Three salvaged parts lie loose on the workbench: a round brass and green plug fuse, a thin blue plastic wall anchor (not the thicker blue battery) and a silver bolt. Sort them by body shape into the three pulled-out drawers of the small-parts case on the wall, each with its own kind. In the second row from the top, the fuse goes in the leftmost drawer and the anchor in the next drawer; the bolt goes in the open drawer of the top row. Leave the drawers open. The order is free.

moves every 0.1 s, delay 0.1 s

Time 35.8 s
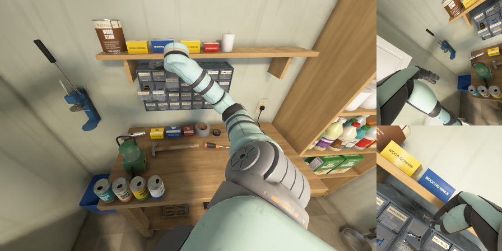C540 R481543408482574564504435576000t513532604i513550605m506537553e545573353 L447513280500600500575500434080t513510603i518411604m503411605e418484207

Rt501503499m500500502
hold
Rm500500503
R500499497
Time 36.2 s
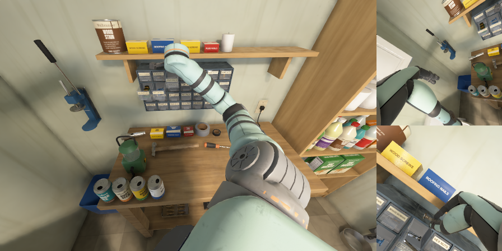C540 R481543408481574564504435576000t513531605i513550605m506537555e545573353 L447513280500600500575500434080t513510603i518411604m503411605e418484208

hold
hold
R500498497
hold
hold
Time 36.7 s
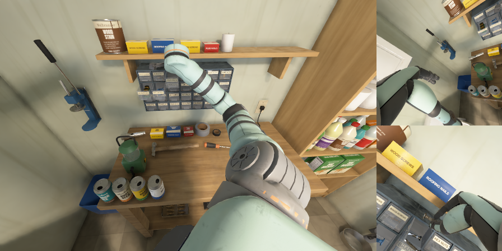C540 R481543407481574564504435576000t513531604i513550605m506537557e545574353 L447513280500600500575500434080t513510603i518411604m503411605e418484207

R500503501497501500500
R500508503494502500500
R499513505491502499500
R499516507488502499500
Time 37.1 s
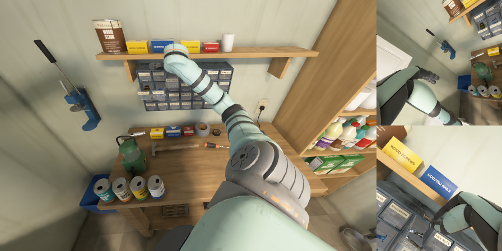C540 R481547409483578560505440580000t513531604i513550605m506537557e543575353 L447513280500600500575500434080t513510603i518411604m503411605e418484208

R499516506486502498500
R499514504485501497500
R499513503485501496500
R499511502486500496500
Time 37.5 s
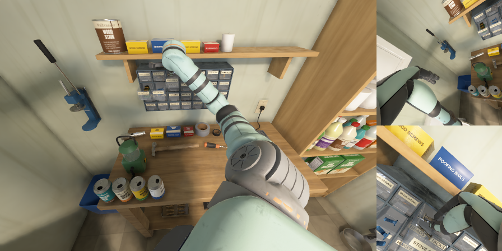C540 R481555411487590542505459591000t513531604i513550605m506537557e537575354 L447513280500600500575500434080t513510603i518411604m503411605e418484207

R500509501488500496500
R500507501491500497500
R500504500493500498500
R500502499495500499500
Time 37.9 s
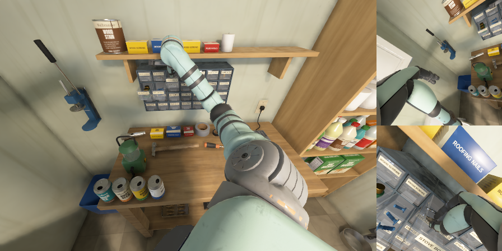C540 R481560412492596526504474597000t513531604i513550605m506537557e532574354 L447513280500600500575500434080t513510603i518411604m503411605e418484207

R500500499498500499500
hold
hold
hold
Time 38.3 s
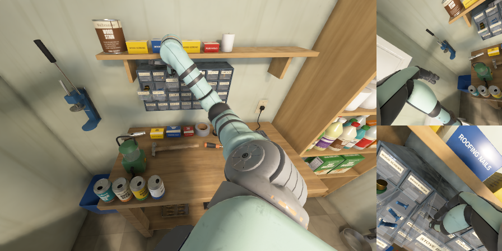C540 R481560412493597523503478597000t513531604i513550605m506537557e532573354 L447513280500600500575500434080t513510603i518411604m503411605e418484207

hold
Rt500502500i500498500
Rt500501500i500499500
Rt500499500i500501500
Rt500498500i500502500
hold
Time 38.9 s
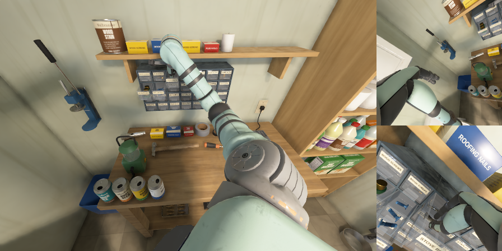C540 R481560412493597523503477597001t513530605i513551605m506537557e532573354 L447513280500600500575500434080t513510603i518411604m503411605e418484207

hold
Rt500497500m500500502
Ri500499500
hold
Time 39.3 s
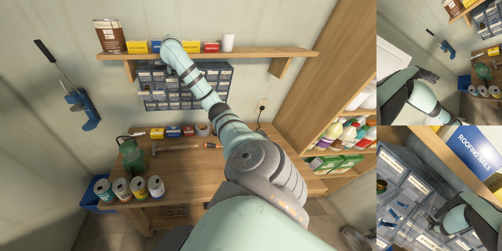C540 R481560412493597523503477597004t513528605i513553605m506537558e532573354 L447513280500600500575500434080t513510603i518411604m503411605e418484207

Rm500500502
R500497497502500501500
R500494496504500502500m499500502
R501490496508500502500i500501500
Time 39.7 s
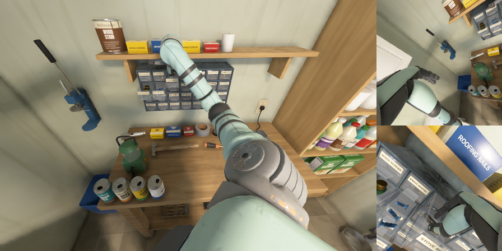C540 R481560412492597525504476597005t513527605i513552605m506537560e532574354 L447513280500600500575500434080t513510603i518411604m503411605e418484207

R501487495511500503500m500500502
R502486494514500504500
R502483493516500504500e518501499
R501481491516499504500
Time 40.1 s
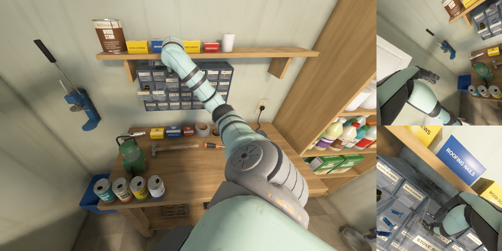C540 R481555411487590542505459591006t513527605i513553606m505537562e539575353 L447513280500600500575500434080t513510603i518411604m503411605e418484207

R501479490516499503500
R501479487514498502500m500499500
R501480483512498501500
R501483481508498501500
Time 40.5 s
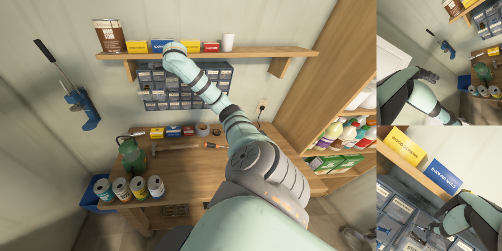C540 R481546407483578560505439579005t513527605i513553606m506537562e544575353 L447512280500600500575500434080t513510603i518411604m503411605e418484207

R502488480504499500500
R501492484
R500496492
hold
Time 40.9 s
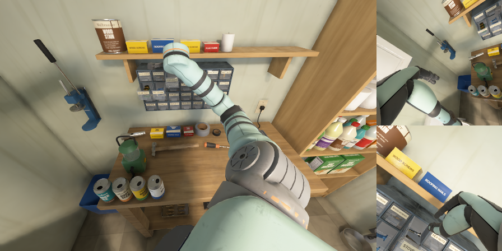C540 R482541401482574565504435576005t513527605i513553606m506536562e543575353 L447512280500600500575500434080t513510603i518411604m503411605e418484208

hold
hold
R504497490t500495500i500504500
R508497481t500489500i500510500e504504499
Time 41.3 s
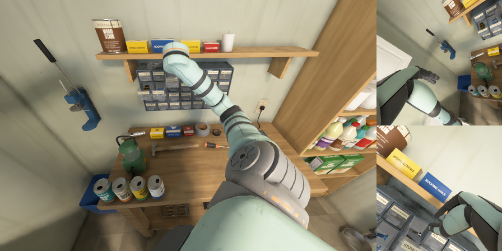C540 R482542401482574564504435576005t513527605i513553606m506536562e543576353 L447513280500600500575500434080t513510603i518411604m503411605e418484207

R512496472t500487500i500512500
R515495464
R517495459500500500500
R518496457e482515496
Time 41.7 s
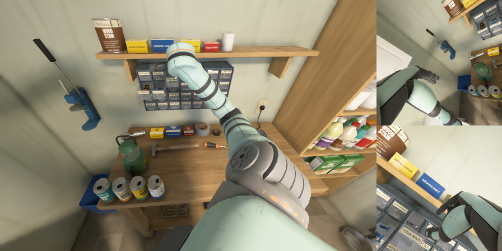C540 R488540388481574565504435576024t513514605i513564606m506536562e540581351 L447512280500600500575500434080t513510603i518411604m503411605e418484207

R516495461500500500500e528475504
R514495466e569433504
R513497475e559435497
R511498484e538452491
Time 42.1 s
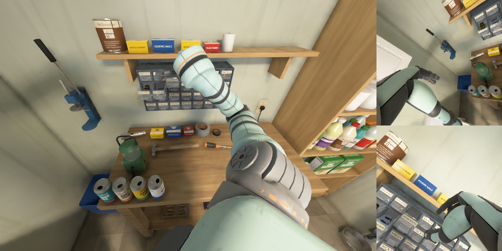C540 R494539373481573566504434575025t513513605i513565606m506536562e559563352 L447513280500600500575500434080t513510603i518411604m503411605e418484207

R508499489498502500500e546435480
R502498490499500500500e549409462
R498497492e529437469
hold
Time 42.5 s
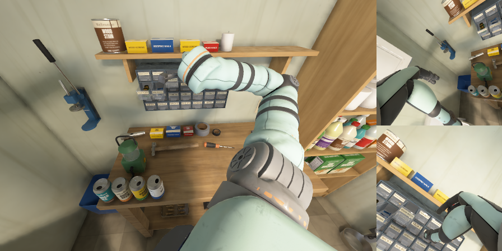C540 R497540369482574565505435575025t513513605i513565606m506536562e574534340 L447512280500600500575500434080t513510603i518411604m503411605e417484207

hold
hold
hold
R500498499
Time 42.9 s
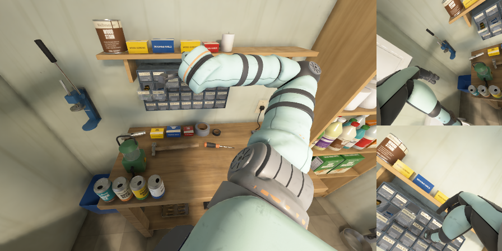C540 R496539368481574564505435576025t513513605i513565606m506536562e575534340 L447512280500600500575500434080t513510603i518411604m503411605e418484208

R501497498
R501497498
hold
hold
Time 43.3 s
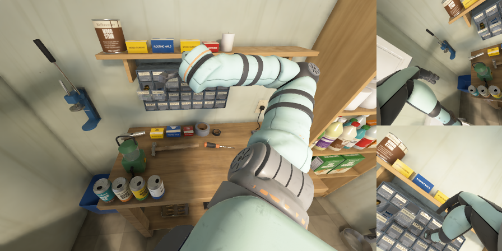C540 R496539369481574564504435576025t513513605i513565606m506536562e575535340 L447512280500600500575500434080t513510603i518411604m503411605e417484208

hold
hold
hold
hold
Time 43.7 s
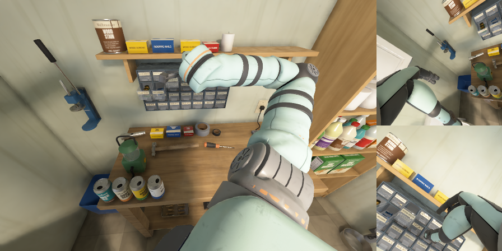C540 R496539369481574564505435576025t513513605i513565606m506536562e575535340 L447512280500600500575500434080t513510603i518411604m503411605e418484208

hold
hold
hold
hold
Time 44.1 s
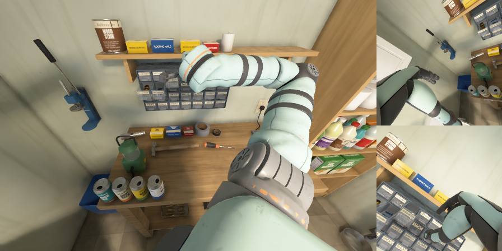C540 R496539369481574564505435576025t513513605i513565606m506536562e575535340 L447512280500600500575500434080t513510603i518411604m503411605e418484208

hold
hold
hold
hold
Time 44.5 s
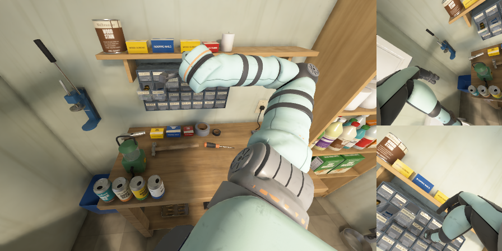C540 R496539369481574564505435576025t513513605i513565606m506536562e575535340 L447512280500600500575500434080t513510603i518411604m503411605e418484208

done
